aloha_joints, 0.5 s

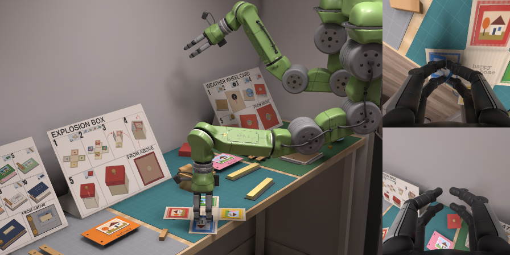R joints 17 -19 96 70 39 -112 125, 582 -338 441, 80 -20 -57, -24 -97 0, 12, tips 18 -14 147, 18 14 147, -18 14 147, -18 -14 147. L joints 3 -1 57 41 35 -119 123, 548 240 32, 1 8 -100, -7 -99 -8, 0, tips 18 5 146, 18 -7 146, -18 -7 146, -18 5 146. Torso joints 728. Base. Camera 568 1766 833, 1 -95 -32, -100 0 -1
[0.046, -0.016, 1.002, 0.709, 0.618, -2.073, 2.146, 0.00, 0.018, 0.005, 0.146, 0.018, -0.007, 0.146, -0.018, -0.007, 0.146, -0.018, 0.005, 0.146, 0.293, -0.339, 1.681, 1.220, 0.676, -1.953, 2.180, 0.10, 0.018, -0.014, 0.147, 0.018, 0.014, 0.147, -0.018, 0.014, 0.147, -0.018, -0.014, 0.147, 0.728, 0.000, 0.000, 0.000]

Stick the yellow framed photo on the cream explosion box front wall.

[0.139, 0.017, 0.967, 0.659, 0.781, -2.035, 2.049, 0.00, 0.018, -0.008, 0.139, 0.017, 0.012, 0.136, -0.019, 0.008, 0.139, -0.019, -0.012, 0.137, 0.293, -0.338, 1.682, 1.218, 0.678, -1.954, 2.181, 0.10, 0.018, -0.014, 0.147, 0.018, 0.014, 0.147, -0.018, 0.014, 0.147, -0.018, -0.014, 0.147, 0.728, 0.000, 0.000, 0.000]
